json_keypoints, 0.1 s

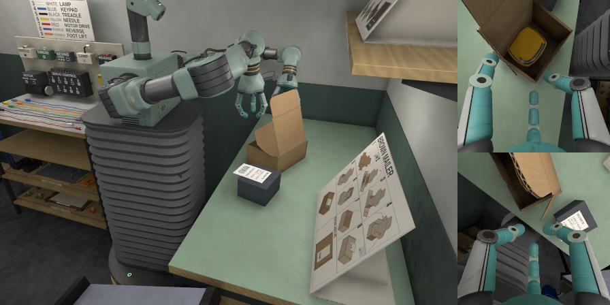R 437 -9 248, 7 13 -99, 4 -99 -13, 36, tips 0 -26 147, 22 13 147, -22 13 147. L 539 218 184, -5 -52 -85, -81 -48 34, 69, tips 0 27 147, 67 -32 151, -23 -13 146. Base. Camera 571 -1003 645, -19 85 -49, 98 22 1
{"right": {"points": [429.6, -25.4, 366.6, 436.4, 18.2, 251.6, 438.5, -36.8, 244.3], "thumb": [0.0, -26.0, 146.6], "index": [22.1, 12.9, 146.5], "middle": [-22.2, 13.0, 146.9]}, "left": {"points": [545.1, 280.8, 286.4, 503.1, 197.3, 199.0, 575.0, 239.6, 169.0], "thumb": [0.0, 26.7, 146.8], "index": [66.9, -31.7, 150.7], "middle": [-22.9, -13.0, 146.3]}, "base": [0.0, 0.0, 0.000]}

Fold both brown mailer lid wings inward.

{"right": {"points": [430.1, -19.8, 350.9, 436.8, 24.0, 236.0, 439.2, -31.5, 228.6], "thumb": [0.0, -26.1, 147.0], "index": [22.4, 13.0, 146.6], "middle": [-22.6, 13.1, 147.0]}, "left": {"points": [545.0, 280.7, 286.4, 502.9, 197.2, 199.1, 575.0, 239.6, 169.0], "thumb": [0.0, 27.2, 146.3], "index": [66.6, -31.4, 150.8], "middle": [-23.2, -13.0, 146.4]}}
